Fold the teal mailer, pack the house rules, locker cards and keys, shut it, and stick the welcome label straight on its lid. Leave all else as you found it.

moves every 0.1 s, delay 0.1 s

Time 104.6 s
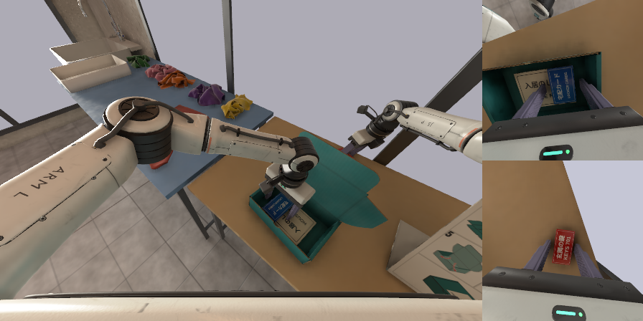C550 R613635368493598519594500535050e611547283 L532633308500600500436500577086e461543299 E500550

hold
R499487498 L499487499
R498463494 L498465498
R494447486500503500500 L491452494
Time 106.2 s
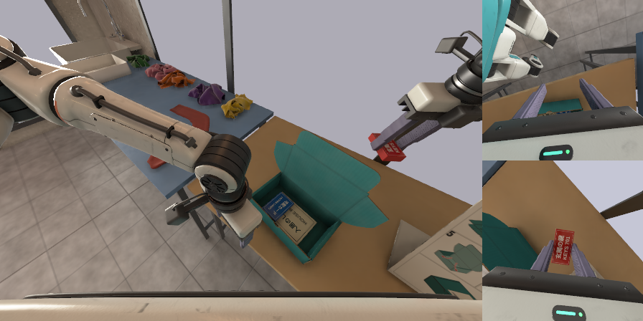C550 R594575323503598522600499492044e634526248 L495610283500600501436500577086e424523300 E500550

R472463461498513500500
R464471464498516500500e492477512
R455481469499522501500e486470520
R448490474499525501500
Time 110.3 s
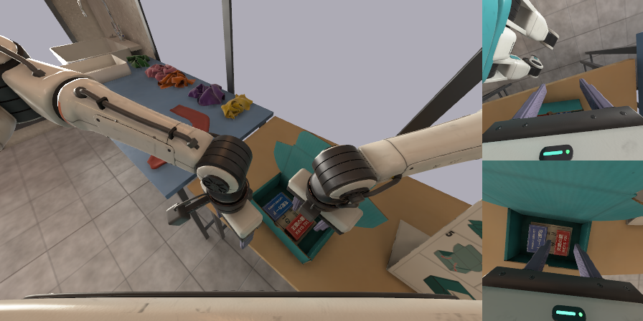C550 R546609292516598514564500423059e606523287 L495610283500600500436500577086e424523300 E500550

R500443500e507469484
R500443500
R500443500
R499443500
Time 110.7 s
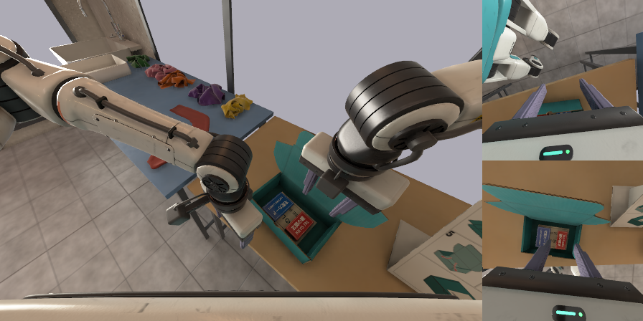C550 R546585292516598514564500423059e609510280 L495610283500600500436500577086e424523300 E500550

R499443500
R500443501
R500455500e497481489
R500478500
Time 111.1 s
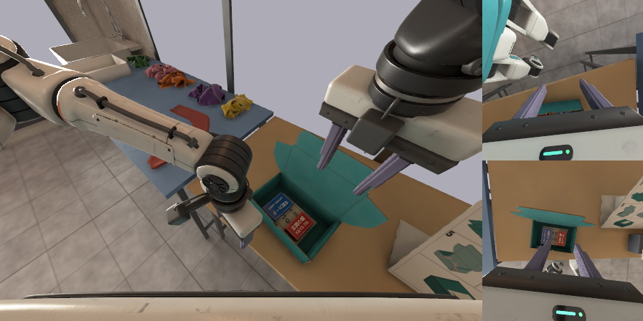C550 R546560292516598513564500423059e610501274 L495610283500600500436500577086e424523300 E500550

hold
hold
hold
B501500496
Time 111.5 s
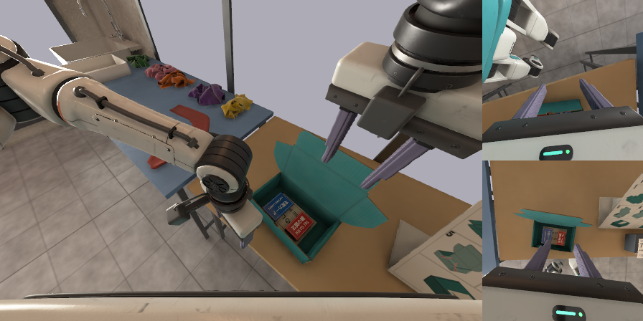C550 R546557292516598513564500423059e609498272 L495610283500600500436500577086e424523300 E500550

B503500486
B507500471
B510500456
R501500500 B513499444
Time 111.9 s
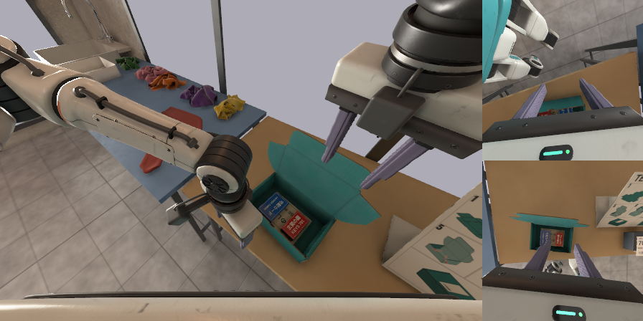C550 R546557292516598513564500423059e608498274 L495610283500600500436500577086e423523298 E500550

L501500500 B515499436
B517499430
B517499428
B517499431
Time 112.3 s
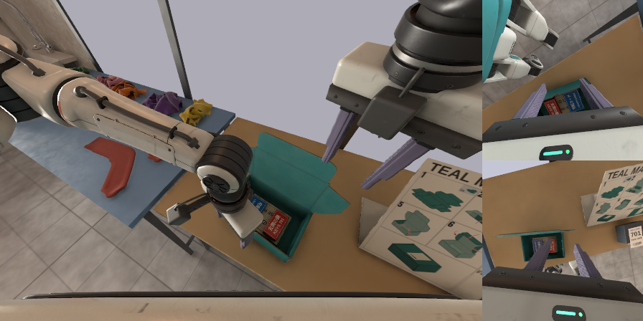C550 R546557291516598513564500423059e607498274 L495610283500600500436500577086e422523297 E500550

B515499436
B513499445
B510499456
B507500470
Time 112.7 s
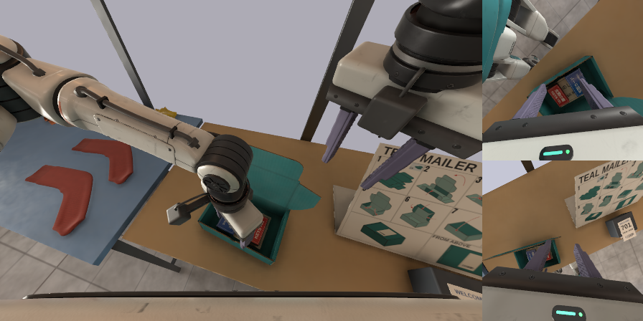C550 R546557291516598513564500423059e608498274 L495610283499600500436500577086e423523298 E500550

L499500500 B503500485
R499500500 B496500492
R499500500 B484500486
B470501472
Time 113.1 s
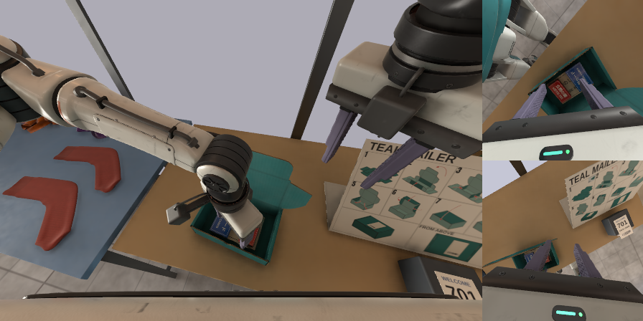C551 R546558291516598513564499423059e609498273 L495610283500600500436500577086e424523300 E500550

R501499497 B457502459
B448502449
B442503443
L501500500 B439503440
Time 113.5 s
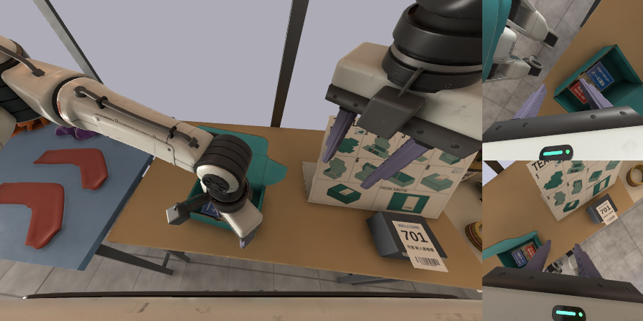C550 R546558292516598513564499423059e607498278 L495610283500600500436500577086e422523301 E500550

B440503441
B445503445
R500500501 B453503453
B463502463
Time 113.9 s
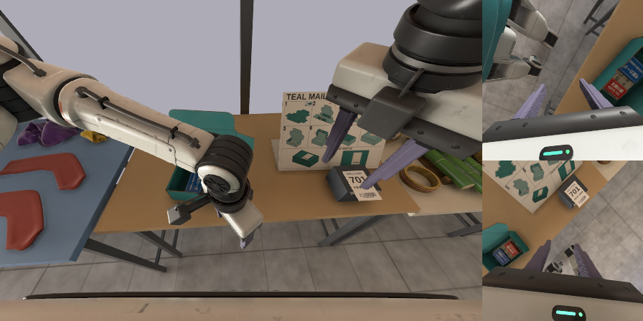C550 R546557292516598513564500423059e608498278 L495610283499600500436499577086e423523302 E500550

L499500501 B476501476
B490500489
R499501502 L499501502
hold
